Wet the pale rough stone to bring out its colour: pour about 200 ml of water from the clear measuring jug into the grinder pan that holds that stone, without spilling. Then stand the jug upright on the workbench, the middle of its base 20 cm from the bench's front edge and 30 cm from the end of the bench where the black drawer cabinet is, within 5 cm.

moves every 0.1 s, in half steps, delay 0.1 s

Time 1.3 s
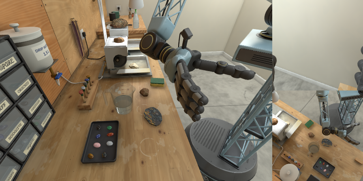C538 R551550315551507414414514451152t500408676i530590678m500590678r470590678e571458428

hold
R498500506500504500500
R493502512502508501500
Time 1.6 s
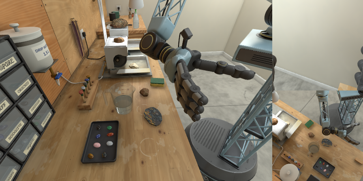C538 R551550315550507414414514451152t500408676i530590678m500590678r470590678e571458428

R483502523503516503500
R471504536502528505500
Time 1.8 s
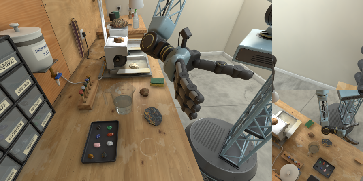C538 R549550317545509411411514456152t500408676i530590678m500590678r470590678e573456431

R467506548502534505500
R466506551505538504500
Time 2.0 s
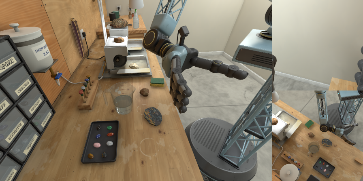C538 R546551321536510407407512465152t500408676i530590678m500590678r470590678e574455434

R463506548505538504500e531468542
R463508548504538506500e529472536
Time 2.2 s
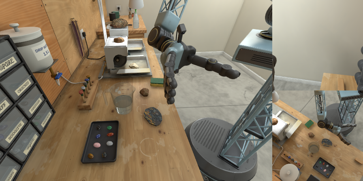C538 R541552327519512403402511482152t500408676i530590678m500590678r470590678e579450441

R463508548504538506500e529474536
R463508548504538506500e528476534
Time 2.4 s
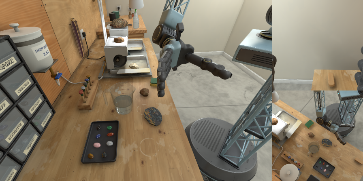C538 R536553333505514401400509496152t500408676i530590678m500590678r470590678e582448445

R463508548504538506500
R463508548504538506500
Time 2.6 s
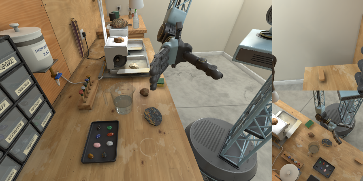C538 R532554338490515402401507511152t500408676i530590678m500590678r470590678e584446449

R464506546505540504500
R464506546505540504500
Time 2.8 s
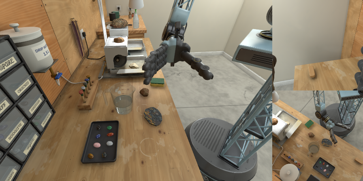C538 R528554342480516403402505522152t500408676i530590678m500590678r470590678e586445450

R464508544504538506500
R465508542504536506500
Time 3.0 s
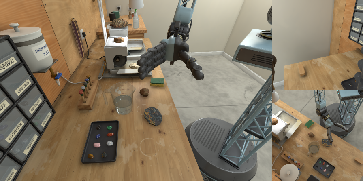C538 R523555348462518409408503539152t500408676i530590678m500590678r470590678e589442452

R472506534503530503500
R482502521501520503500
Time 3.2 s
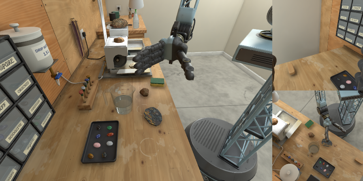C538 R520556353452518414413501549152t500408676i530590678m500590678r470590678e590441452

R489502511501510503500
hold
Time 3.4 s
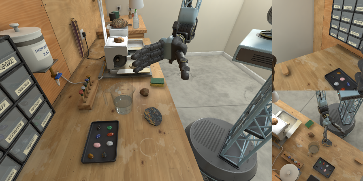C538 R518556354448518416415500553152t500408676i530590678m500590678r470590678e590441452

R500498500500502500500
hold
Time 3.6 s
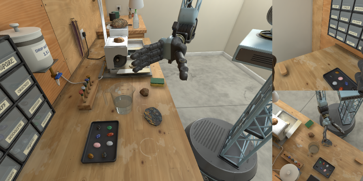C538 R518556354448518417415500553152t500408676i530590678m500590678r470590678e590441452

hold
R500502500
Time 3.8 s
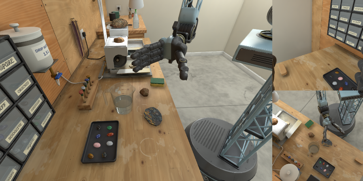C538 R518556354447518417416500554152t500408676i530590678m500590678r470590678e590441452

R497502503501500496500
R491504507503500491500
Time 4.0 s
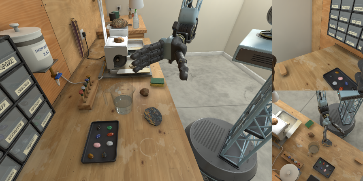C538 R518557354447518417416500554152t500408676i530590678m500590678r470590678e590441452

R485510511506500483500
R477514517507500475500
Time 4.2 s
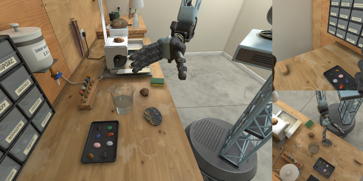C538 R517557355448522417416503554152t500408676i530590678m500590678r470590678e591440452

R471518519507500469500
R470520523509502465500
